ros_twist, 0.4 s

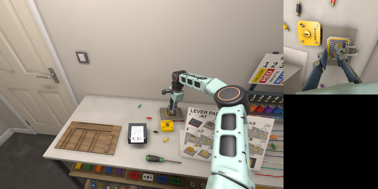R 677 11 96, 0 1 -100, 89 45 0, 24. Base. Camera 6 146 773, 77 10 -64, 13 -99 0

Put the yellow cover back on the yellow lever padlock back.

twist: {linear: {x: -0.187, y: 0.091, z: -0.003}, angular: {x: -0.01, y: -0.01, z: 0.49}}
gripper: {position: 0.024}
cmd_vel: {linear: {x: 0.000, y: 0.000}, angular: {z: 0.000}}
